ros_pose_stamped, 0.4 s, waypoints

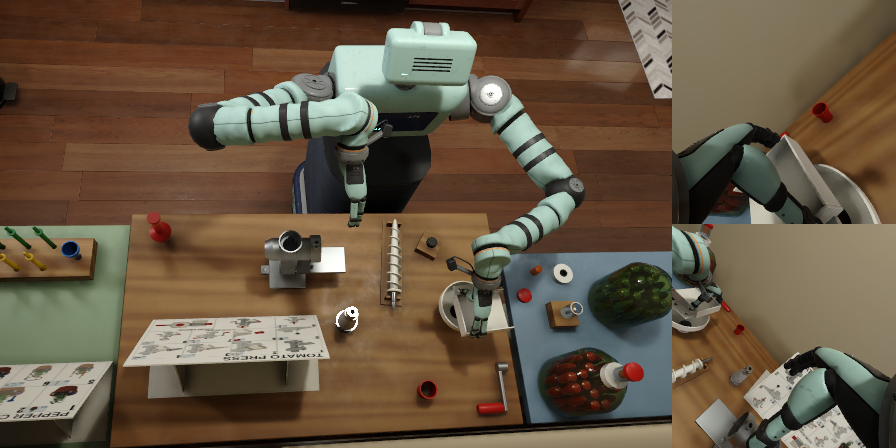R 399 -161 1155, 0 -1 -100, 100 0 0, 81, tips 13 -10 103, 18 89 104, 3 90 105. L 613 139 922, 0 -1 -100, -100 -6 0, 81, tips 13 17 100, 18 -91 103, 4 -91 104. Base. Camera 859 -371 2173, -37 15 -92, 11 99 12
right_pose: {position: {x: 0.3990, y: -0.1611, z: 1.1550}, orientation: {x: 0.707, y: 0.707, z: -0.002, w: 0.001}}
right_gripper: {position: 0.0806}
right_thumb: {thumb_x: 0.0126, thumb_y: -0.0103, thumb_z: 0.1033}
right_index: {index_x: 0.0178, index_y: 0.0890, index_z: 0.1043}
right_middle: {middle_x: 0.0034, middle_y: 0.0896, middle_z: 0.1053}
left_pose: {position: {x: 0.6128, y: 0.1394, z: 0.9220}, orientation: {x: 0.728, y: -0.685, z: 0.005, w: 0.003}}
left_gripper: {position: 0.0806}
left_thumb: {thumb_x: 0.0126, thumb_y: 0.0165, thumb_z: 0.1004}
left_index: {index_x: 0.0178, index_y: -0.0915, index_z: 0.1028}
left_middle: {middle_x: 0.0037, middle_y: -0.0913, middle_z: 0.1044}
base: {forward: 0.0000, left: 0.0000, turn_left: 0.000}

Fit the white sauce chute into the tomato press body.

right_pose: {position: {x: 0.4011, y: -0.1684, z: 1.1530}, orientation: {x: 0.707, y: 0.707, z: -0.001, w: -0.001}}
left_pose: {position: {x: 0.6147, y: 0.1333, z: 0.9212}, orientation: {x: 0.728, y: -0.685, z: 0.001, w: -0.002}}
left_gripper: {position: 0.0800}
left_thumb: {thumb_x: 0.0116, thumb_y: 0.0032, thumb_z: 0.1035}
left_index: {index_x: 0.0168, index_y: -0.0751, index_z: 0.1069}
left_middle: {middle_x: 0.0037, middle_y: -0.0813, middle_z: 0.1059}
base: {forward: 0.0002, left: -0.0008, turn_left: 0.000}
